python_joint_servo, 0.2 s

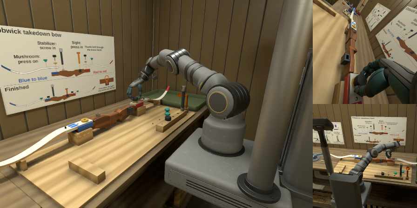R joints 21 61 -28 45 63 81 -99, 586 -200 119, 1 0 -100, 62 78 0, 29, tips 13 16 104, 20 58 105, 5 58 105. Torso joints 581. Base. Camera -30 577 388, 50 -82 -29, -85 -53 3
arm.servo_j([0.359, 1.069, -0.487, 0.786, 1.091, 1.417, -1.728])
arm.gripper.move(0.029)
arm.move_thumb(0.013, 0.016, 0.104)
arm.move_index(0.020, 0.058, 0.105)
arm.move_middle(0.005, 0.058, 0.105)
torso.move(0.581)
base.move(0.000, 0.000, 0.000)

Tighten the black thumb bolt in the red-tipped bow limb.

arm.servo_j([0.372, 1.092, -0.482, 0.744, 1.084, 1.446, -1.733])
arm.gripper.move(0.013)
arm.move_thumb(0.013, 0.021, 0.104)
arm.move_index(0.019, 0.057, 0.105)
arm.move_middle(0.005, 0.056, 0.105)
